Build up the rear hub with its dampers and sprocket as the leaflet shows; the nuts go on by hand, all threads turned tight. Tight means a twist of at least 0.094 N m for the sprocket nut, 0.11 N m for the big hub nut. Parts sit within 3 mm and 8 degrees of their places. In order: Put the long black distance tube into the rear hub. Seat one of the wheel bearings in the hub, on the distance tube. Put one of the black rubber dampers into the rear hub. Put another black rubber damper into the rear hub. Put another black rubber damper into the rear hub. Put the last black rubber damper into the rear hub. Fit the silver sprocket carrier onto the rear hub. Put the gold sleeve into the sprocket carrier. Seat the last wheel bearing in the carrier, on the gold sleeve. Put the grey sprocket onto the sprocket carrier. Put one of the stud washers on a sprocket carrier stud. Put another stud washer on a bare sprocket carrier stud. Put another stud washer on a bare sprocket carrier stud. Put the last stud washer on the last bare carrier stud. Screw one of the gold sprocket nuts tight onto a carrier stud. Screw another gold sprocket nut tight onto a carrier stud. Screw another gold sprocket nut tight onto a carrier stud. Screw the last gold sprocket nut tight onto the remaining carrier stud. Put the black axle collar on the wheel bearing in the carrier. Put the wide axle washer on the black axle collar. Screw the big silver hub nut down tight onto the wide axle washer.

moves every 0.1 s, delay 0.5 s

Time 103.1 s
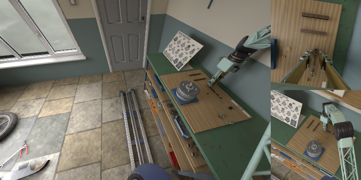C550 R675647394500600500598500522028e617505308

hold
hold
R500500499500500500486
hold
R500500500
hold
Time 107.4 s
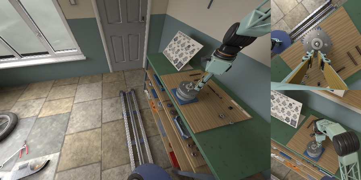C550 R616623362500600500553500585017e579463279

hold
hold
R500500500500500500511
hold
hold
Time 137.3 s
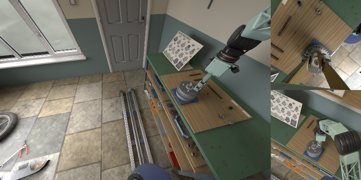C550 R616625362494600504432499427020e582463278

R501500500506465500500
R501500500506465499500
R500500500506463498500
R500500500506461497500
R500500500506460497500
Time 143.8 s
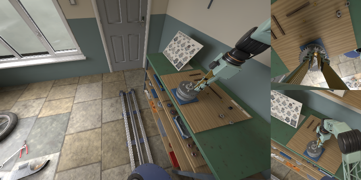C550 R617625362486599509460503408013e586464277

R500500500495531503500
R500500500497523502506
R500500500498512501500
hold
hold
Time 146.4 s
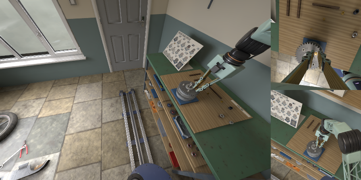C550 R616625362486599509536514408019e586464276

R500500500506460497500
R500500500506461496500
R500500500506461496500
R500500500506460496500
R500500500506460496500
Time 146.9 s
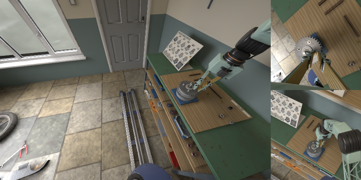C550 R616625362486599509590517459019e586464276

R500500500506461496500
R500500500506460496500
R500500500506460496500
R500500500506460496500
R500500500505461496500
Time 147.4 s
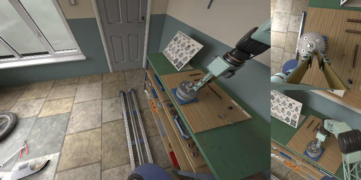C550 R616625362485598509594511533019e586464276

R500500500505461496500
R500500500506460497500
R500500500506460497500
R500500500506461496500
R500500500506462496500
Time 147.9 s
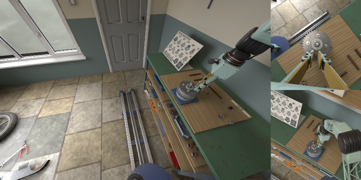C550 R617625362486599510546498589019e586464276

R500500499505468497500
R500500500503477498492
R500500500501488499500
hold
hold
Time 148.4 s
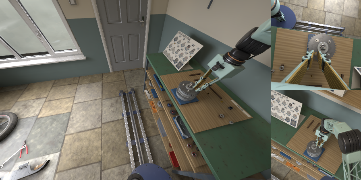C550 R616625362486599509473487596019e586464276

hold
hold
R500500500499512501500
R500500500497524502500
R500500500495533503500
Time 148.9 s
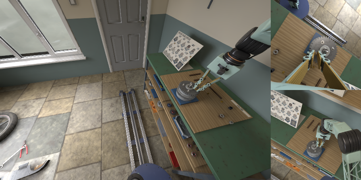C550 R616625362485599509441484579013e586464277

R500500500494538504500
R500500500494540504500
R500500500494540504500
R500500500494540504500
R500500500494540503500
R500500500494540503500
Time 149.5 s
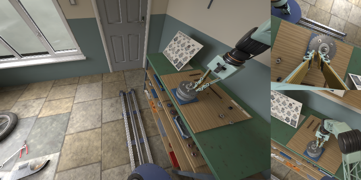C550 R616625362486599509468487594013e586464276

R500500500494540504500
R500500500494539504500
R500500500494539504500
R500500500494540504500
R500500500495540504500
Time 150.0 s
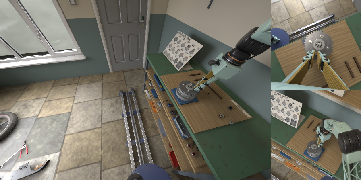C550 R616625362486599509542498591013e586464276

R500500500494540504500
R500500500494540504500
R500501500494540504500
R500501500494539504500
R500500500494539504500
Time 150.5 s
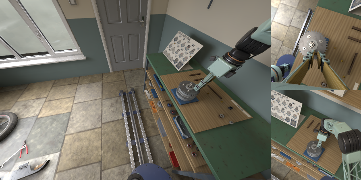C550 R616625362485599509592510538013e586464276

R500500500494540504500
R500500500494540504500
R500501500494540504500
R500501500494540504500
R500501500494540504500
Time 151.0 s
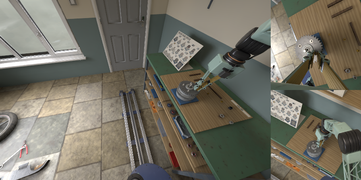C550 R617625362486598509592517464013e586464276

R500501500494540504500
R500500500494539503500
R500500500494539503500
R500500500494540504500
R500500500495540504500
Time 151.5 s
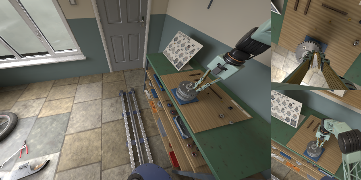C550 R617625362485599509541514410013e586464276

R500500500495540504500
R500500500494540504500
R500500500494539504500
R500500500494540504500
R500500500494539504500
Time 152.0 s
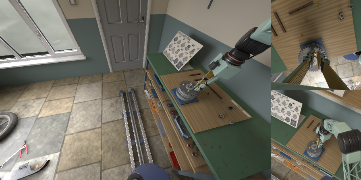C550 R617625362486599509467504406013e586464277

R500500500495531503500
R500500500497522502506
R500500500499512501500
hold
hold
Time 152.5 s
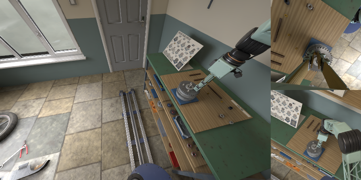C550 R617625362486599509412492454013e586464276

hold
hold
R500500500501488499500
R500500500503476498500
R500500500505467497500
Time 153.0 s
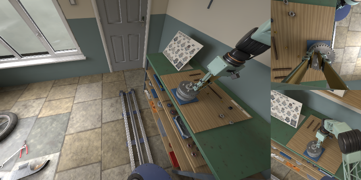C550 R617625362486598510402487488019e586464276

R500500500506462496500
R500500500506460496500
R500500500506460496500
R500500500506460496500
R500500500506460496500
R500500500506459497500
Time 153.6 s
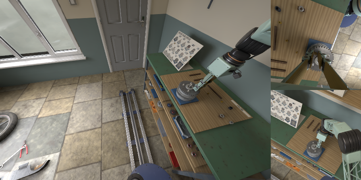C550 R617625362485598509410490458019e586464276

R500500500505460497500
R500500500506460496500
R499500500506460496500
R500500500506460496500
R500501501506460496500
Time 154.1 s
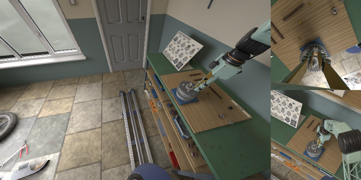C550 R617625362486599510463504407019e586464276

R500500500506460496500
R500500500506460496500
R500500500506460496500
R500500500506460496500
R500500500505460496500
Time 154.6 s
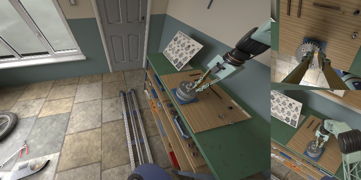C550 R616625362485598509538514408019e586464276

R500500500505460496500
R500500500506460497500
R500500499506460497500
R500500500506460496500
R500500500506460496500
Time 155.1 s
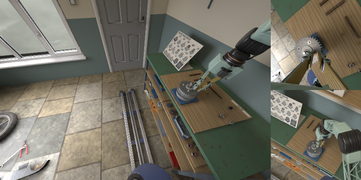C550 R616625362486598510591517461019e586464276

R500500500506459496500
R500500500506460496500
R500500500506460496500
R500500500506460496500
R500500500506460496500
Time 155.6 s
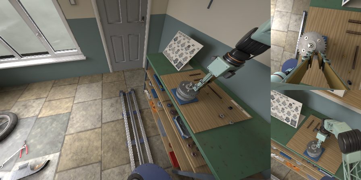C550 R616625362485598509593510536019e586464276

R500500500506460496500
R500500500506460497500
R500500500506460497500
R500500500506460496500
R500500500506461496500
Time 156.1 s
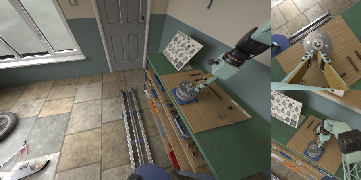C550 R617625362486599509549499587019e586464276

R500500500505468497500
R500500500503477498492
R500500500501488499500
hold
hold
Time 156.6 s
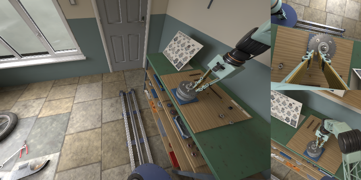C550 R616625362485598509468486594019e586464276

hold
hold
R500500500499512501500
R500500500497525502500
R500500500495534503500
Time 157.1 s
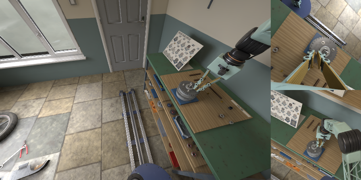C550 R616625362485599509437484576013e586464277

R500500500494538504500
R500500500494540504500
R500500500494540504500
R500500500494540503500
R500501500494540504500
R500501500494540504500
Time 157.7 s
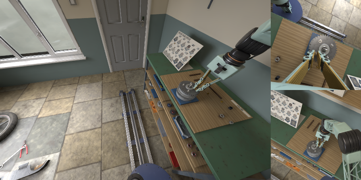C550 R616625362486599509464486592013e586464276

R500501500494540504500
R500500500494540504500
R500500500494540504500
R500500500494540504500
R500500500494540504500
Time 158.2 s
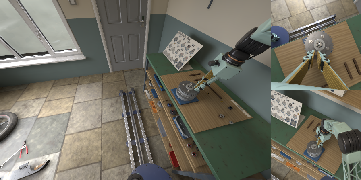C550 R617625362486599509538497593013e586464276

R500500500494540504500
R500500500494540504500
R500500500494540504500
R500500500494540504500
R500500500494540504500
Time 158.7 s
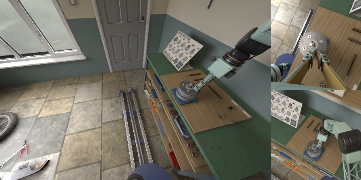C550 R617625362486599509591509541013e586464276

R500500500494540504500
R500500500494540504500
R500500500494540504500
R500500500494540504500
R500500500494541504500
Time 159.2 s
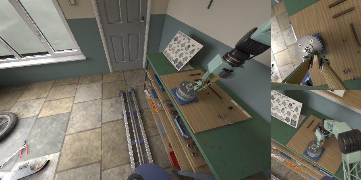C550 R617625362486599509593517467013e586464276

R500500500494541504500
R500500500495540504500
R500500500495540504500
R500500500494540504500
R500500500494540504500
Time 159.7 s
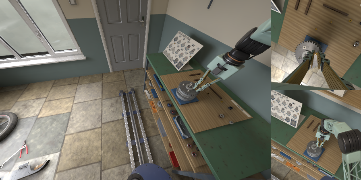C550 R617625362486599509543514411013e586464277

R500500500494540504500
R500500500494540504500
R500500500494540504500
R500500500494540504500
R500500500494539504500
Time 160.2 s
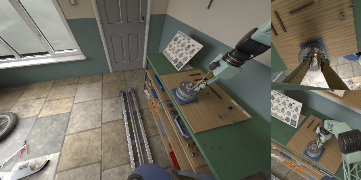C550 R617625362486598510468504405013e586464276

R500500500495532503500
R500500500497523502506
R500500500499512501500
hold
hold
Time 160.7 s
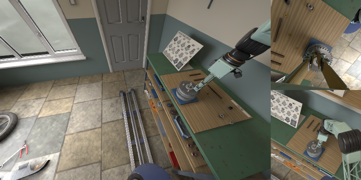C550 R617625362485599509412491453013e586464277

hold
hold
R499501500501488499500
R499501500503476498500
R500501500505467497500
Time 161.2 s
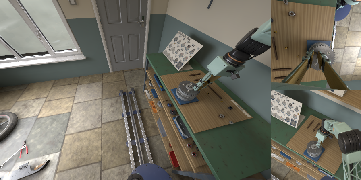C550 R617625362486598510402487488019e586464276

R501501500506462497500
R500500500506460496500
R500500500505460496500
R500500500505460496500
R501501500506461496500
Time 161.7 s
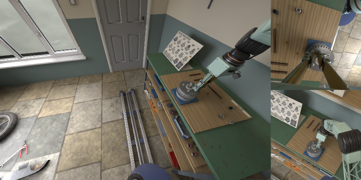C550 R616625362486599509407490465019e586464277

R500500500506461497500
R500500500506460497500
R500501501506460496500
R500501501506461496500
R500501500506460496500
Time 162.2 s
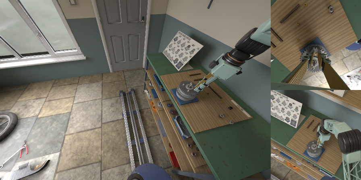C550 R617626362486599509456502410019e586464277

R500501500506460496500
R500501500506460496500
R500500500506461497500
R500500500506460497500
R500500500506460496500
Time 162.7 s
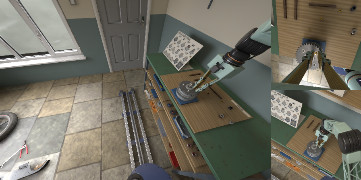C550 R617625362486599509528513405019e586464277

R500500500506460496500
R500500500506461496500
R500501500506461496500
R499500500506460496500
R500501501506460496500
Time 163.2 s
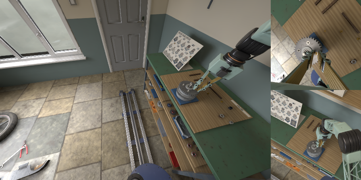C550 R617625362485598509586518452019e586464277

R500501500506461496500
R500501500506461496500
R499500500506460496500
R500500500506460496500
R500500500506460497500
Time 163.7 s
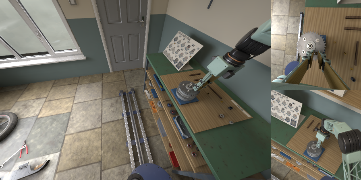C550 R616625362485598509596512526019e586464276

R500500500505460497500
R500500500505461496500
R500500500506461496500
R500500500506460496500
R500500500506460496500
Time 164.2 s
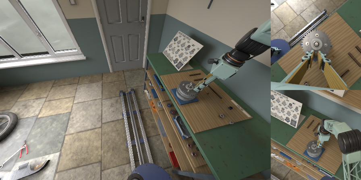C550 R617625362486599510553499585019e586464276

R500501500506462497500
R500501500505469497500
R500500500503478498492
R499500500502488499500
hold
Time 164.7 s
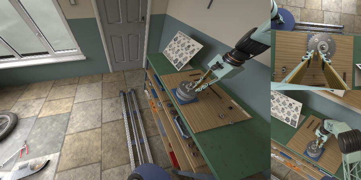C550 R616625362486599509480488597019e586464277

R500500500500500500500
hold
hold
R500500500498512501500
R500500500496525502500
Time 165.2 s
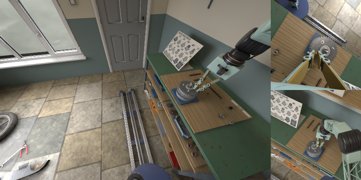C550 R616625362485598509441484579013e586464276

R500500500495534503500
R500500500495538504500
R500500500495539504500
R500500500494539504500
R500500500494539504500
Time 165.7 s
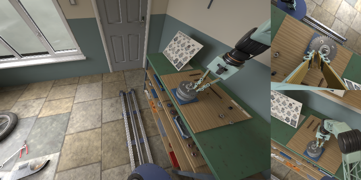C550 R616625362486599509451485586013e586464277

R500500500494540504500
R500500500494540504500
R500500500494539504500
R500501500494539503500
R500500500494539503500
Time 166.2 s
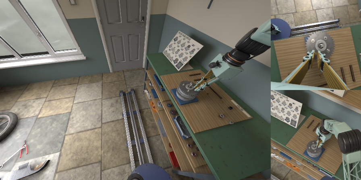C550 R616625362485598509520494598013e586464276

R500500500494539504500
R500500500494539505500
R500500500494540504500
R500500500494539504500
R500500500495539504500
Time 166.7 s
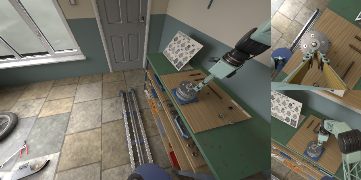C550 R617625362486599509581506558013e586464277

R500500500494539504500
R500500500494539504500
R500500500494540504500
R500500500494540504500
R500500500494539504500
